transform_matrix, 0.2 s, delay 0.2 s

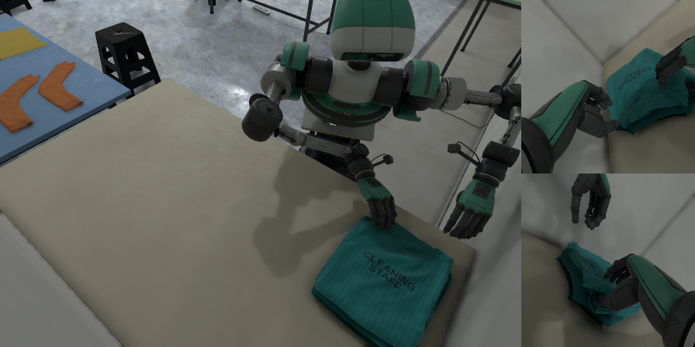R 484 155 59, 59 28 -76, 67 35 65, 34, tips 15 22 125, 21 71 125, 4 71 125, -12 72 121, -27 74 109. L 508 306 138, 29 -10 -95, -87 38 -31, 30, tips 15 -24 125, 21 -69 125, 4 -69 125, -13 -70 122, -27 -72 109. Base. Camera 1077 -118 852, -65 -11 -75, -22 97 5
right matrix: -0.448 0.674 0.587 0.484 0.894 0.349 0.281 0.155 -0.015 0.651 -0.759 0.059; gripper: 0.034; thumb: 0.015 0.022 0.125; index: 0.021 0.071 0.125; middle: 0.004 0.071 0.125; ring: -0.012 0.072 0.121; little: -0.027 0.074 0.109
left matrix: -0.391 -0.874 0.289 0.508 -0.920 0.378 -0.105 0.306 -0.017 -0.307 -0.952 0.138; gripper: 0.030; thumb: 0.015 -0.024 0.125; index: 0.021 -0.069 0.125; middle: 0.004 -0.069 0.125; ring: -0.013 -0.070 0.122; little: -0.027 -0.072 0.109
base: 0.000 0.000 0.000

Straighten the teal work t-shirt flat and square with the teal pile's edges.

right matrix: -0.448 0.674 0.587 0.485 0.894 0.349 0.281 0.155 -0.015 0.651 -0.759 0.062; thumb: 0.015 0.022 0.124; index: 0.021 0.071 0.126; middle: 0.004 0.071 0.126; ring: -0.013 0.073 0.121
left matrix: -0.391 -0.874 0.289 0.508 -0.920 0.378 -0.105 0.306 -0.018 -0.307 -0.952 0.138; gripper: 0.031; thumb: 0.015 -0.023 0.124; index: 0.021 -0.070 0.125
